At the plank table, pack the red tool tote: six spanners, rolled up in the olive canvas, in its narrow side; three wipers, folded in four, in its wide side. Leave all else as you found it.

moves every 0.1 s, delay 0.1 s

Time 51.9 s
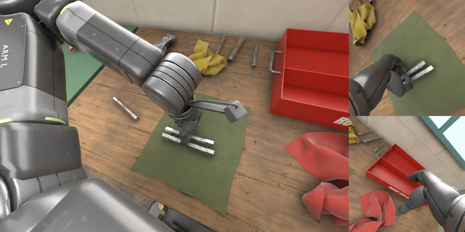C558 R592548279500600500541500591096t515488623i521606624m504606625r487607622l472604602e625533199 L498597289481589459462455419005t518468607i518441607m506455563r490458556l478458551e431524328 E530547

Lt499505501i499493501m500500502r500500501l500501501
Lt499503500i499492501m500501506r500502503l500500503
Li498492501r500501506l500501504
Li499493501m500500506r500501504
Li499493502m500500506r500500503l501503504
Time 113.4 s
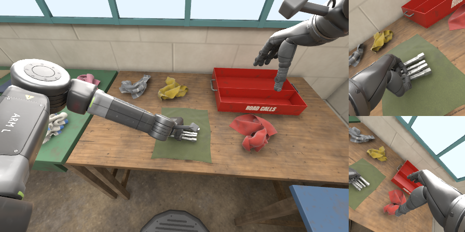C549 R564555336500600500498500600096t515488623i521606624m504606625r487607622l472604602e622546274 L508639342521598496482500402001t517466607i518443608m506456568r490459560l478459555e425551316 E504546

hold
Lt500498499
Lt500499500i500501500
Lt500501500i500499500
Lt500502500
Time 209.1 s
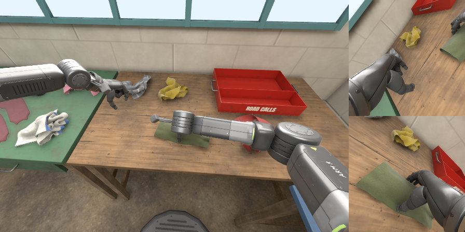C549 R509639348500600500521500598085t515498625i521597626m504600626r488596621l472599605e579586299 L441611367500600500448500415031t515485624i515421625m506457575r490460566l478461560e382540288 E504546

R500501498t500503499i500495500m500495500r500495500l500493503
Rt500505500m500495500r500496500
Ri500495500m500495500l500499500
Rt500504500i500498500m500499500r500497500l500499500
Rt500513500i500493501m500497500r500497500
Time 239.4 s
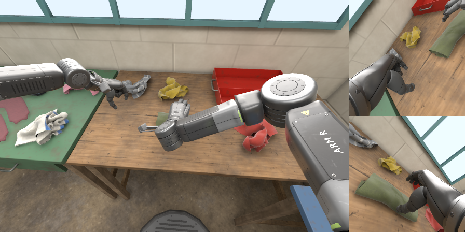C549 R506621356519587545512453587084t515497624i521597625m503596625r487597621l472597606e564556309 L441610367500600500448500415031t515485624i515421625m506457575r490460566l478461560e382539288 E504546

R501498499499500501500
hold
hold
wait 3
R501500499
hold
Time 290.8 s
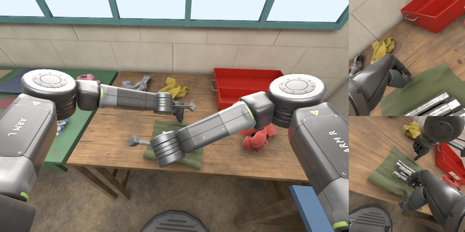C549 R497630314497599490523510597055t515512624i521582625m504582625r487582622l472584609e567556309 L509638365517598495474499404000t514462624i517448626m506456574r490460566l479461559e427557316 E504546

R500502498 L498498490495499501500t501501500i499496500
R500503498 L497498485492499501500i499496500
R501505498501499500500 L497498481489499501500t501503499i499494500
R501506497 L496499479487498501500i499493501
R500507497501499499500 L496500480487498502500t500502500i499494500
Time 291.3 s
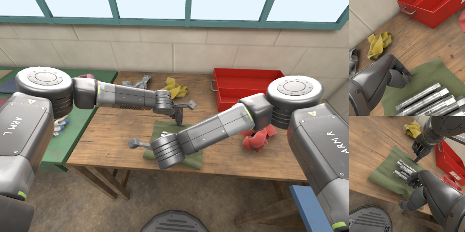C549 R497632313498600491522510597055t515512624i521582625m504582625r487582622l472584609e566557309 L507638358516597482475486404000t515463624i517448626m506456574r490460566l479461559e426555316 E504546

R500508498 L496501483490499502500i499495500
R500509499 L498502488493499501500i499495499e501497500
R500509498 L499503492495499501500
R500508497 L500503496i500497499
R500507495499500501500 L500503497
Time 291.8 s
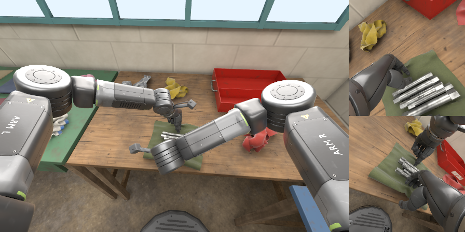C549 R497637313499600491521509597055t515512624i521582625m504582625r487582622l472584609e565560309 L506639351514594468478472407000t515464624i516443625m506456574r490460566l479461559e426554316 E504546

R499504492497500501500 L500502498499500500500
R499501488495500501500
R498499485494500501500 L500501499
R497498484493500502500
R497498483493500502500
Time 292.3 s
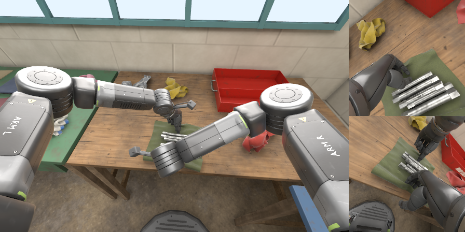C549 R496639307497599484521516596055t515512624i521582625m504582625r487582622l472584609e565562309 L506640351514593467478471407000t515464624i516443625m506456574r490460566l479461559e426555316 E504546

R497498483493500502500
R497498483493500501500 Li499498501
R498499482493500501500
R498499482494500501500 L500501498i499497501
R497499482493500502500i500499500
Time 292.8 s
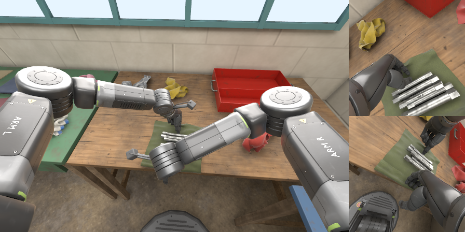C549 R494638299494596472521528594056t515512624i521583625m504582625r487582622l472584609e565564308 L506640351514593467478471407000t515464624i516444625m506456574r490460566l479461559e426555316 E504546

R497500483493500501500
R497501483494499501500i500498500 Li499496500
R497501483495499501500i500499500
R497502483495500501500 Li499496501
R498502484496500501500i500501500
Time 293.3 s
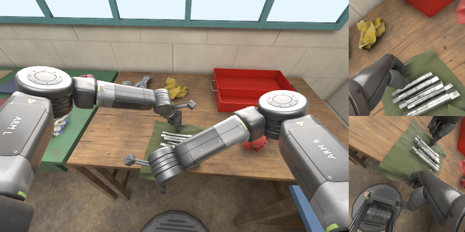C549 R492638290492592462519538590055t515512624i521581625m504582625r487582622l472584609e565567308 L506640351514593467478471407000t515464624i516443625m506456574r490460566l479461559e426555316 E504546

R498503485496500501500
R498502489 Li499496501
R499501492498500501500
R500500496
R500500498
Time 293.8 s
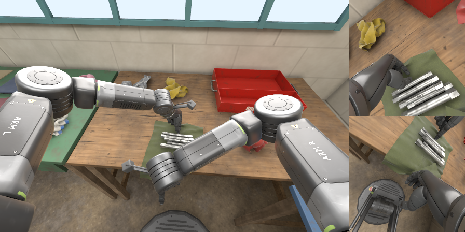C549 R491639284491590457519544588056t515512624i521582625m504582625r487582622l472584609e564569308 L506640351514593467478471407000t515464624i516443625m506456574r490460566l479461559e426555317 E504546

Li499495501
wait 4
R502496500
R504493502501500500500
R506488504503500499500 Li499495502
R508484506504500499500
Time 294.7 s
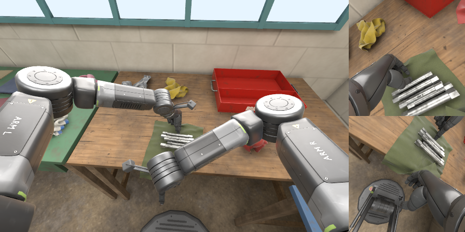C549 R492638284491590458519543588056t515512624i521582625m504582625r487582622l472584609e564569308 L506640351514593467478471407000t515464624i516443625m506456574r490460566l479461559e426555317 E504546

R511483509505500499500
R515484513505500499500 Li499494501
R518488517506500499500
R520491520507500498500e519491498
R521496522507500498500
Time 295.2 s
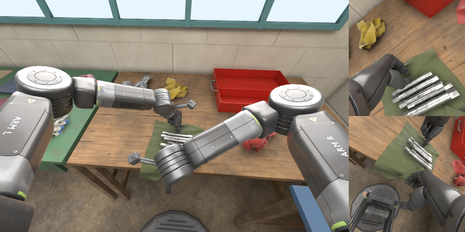C549 R498631291492594466520535592056t515512624i521582625m504582625r487582622l472584609e570562308 L506640351514593467478471407000t515464624i516443625m506456574r490460566l479461559e426555317 E504546

R521499522507500498500
R519503521507500499500
R516505519507500499500 Li498493501
R512507515506500499500
R508510511505500499500
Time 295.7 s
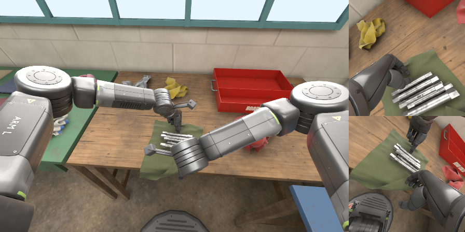C549 R508631302495597478520523595056t515512624i521582625m504582625r487582622l472584609e580559306 L506640351514593467478471407000t515464624i516443625m506456574r490460566l479461559e426555317 E504546

R505511507503500499500
R504510504
R503508499 Li498494502
R502507494499501500500
R502504489498500501500
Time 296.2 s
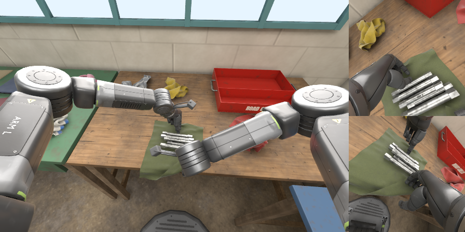C549 R511637306496598482521518596056t515512624i521582625m504582625r487582622l472584609e581561305 L506640351514593467478471407000t515464624i516442625m506456574r490460566l479461559e426555316 E504546

R503501486496500501500
R504499484495500501500
R504499483495500501500
R505499482495500501500 Li498493501
R505499481495500501500i500499500
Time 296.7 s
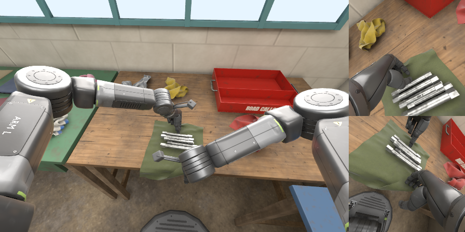C549 R513638299495597476521525595056t515512624i521582625m504582625r487582622l472584609e584563304 L506639351514593467478471407000t515464624i516443626m506456574r490460566l479461559e426555317 E504546

R505500482494500501500
R504501482494500501500
R504502482494500501500
R504502483495500501500
R504503483495500501500
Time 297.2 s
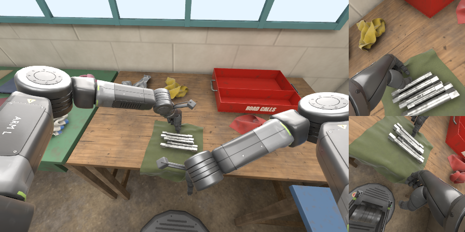C549 R515638290493594467520534592055t515512624i521581625m504582625r487582622l472584609e587564303 L506640351514593467478471407000t515464624i516442625m506456574r490460566l479461559e426555317 E504546

R504503483495500501500
R504503484495500501500
R503503487496500501500
R502502490497500501500
R501501493
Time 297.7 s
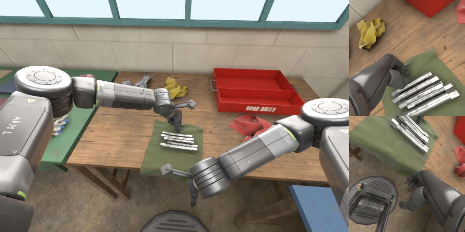C549 R516640281491591459519542589055t515512624i521581625m504582625r487582622l472584609e589567301 L506640351514593467478471407000t515464624i516442625m506456574r490460566l479461559e426555317 E504546

Li498492502
hold
hold
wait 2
R499499500
hold
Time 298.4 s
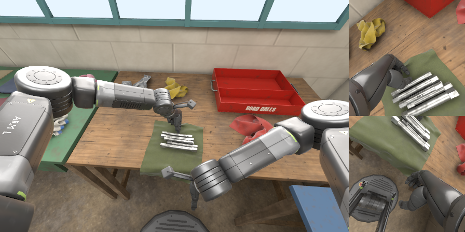C549 R517640280490590458519544588055t515512624i521581625m504582625r487582622l472584609e590568301 L506639351514593467478471407000t515464624i516442626m506456574r490460566l479461559e426555317 E504546

hold
hold
L500502499501500500500t500501500
L500502498503500500500t500503500i498490501
L499502497504500499500i498489501
L498502495505500499500i498489501
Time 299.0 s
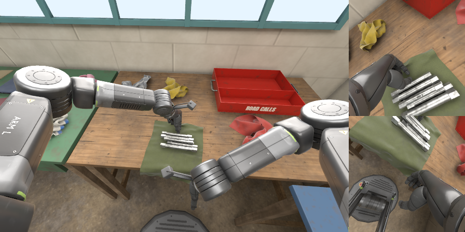C549 R516640280490590458519543588055t515512624i521581625m504582625r487582622l472584609e589568301 L506639351514594470478473406001t515465624i516441625m506456574r490460566l479461559e426555317 E504546

L498502495506500499500t500506501i498487501
L498502494506500499500t500507501i498487501
L498502494505500499500t500511501i498486500
L498502495504500499500
L499502495504500499500t500512500i499486500
